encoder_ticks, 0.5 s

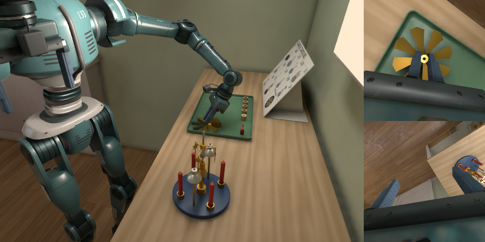R joints 128 56 -100 116 -61 100 -120, 362 -229 404, 0 0 -100, 0 100 0, 110. L joints 65 61 -94 73 107 -81 45, 385 388 36, -37 -29 -88, -62 78 1, 15. Torso joints 499. Base. Camera 815 -423 598, -48 70 -53, 83 56 -1
3507,2686,906,3365,1349,3188,686,110,2793,2744,973,2883,3269,1132,2562,15,499,0,0,2048

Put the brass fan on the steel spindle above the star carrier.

3508,2687,907,3366,1349,3189,687,110,2813,2763,983,2914,3267,1107,2582,0,500,0,0,2048
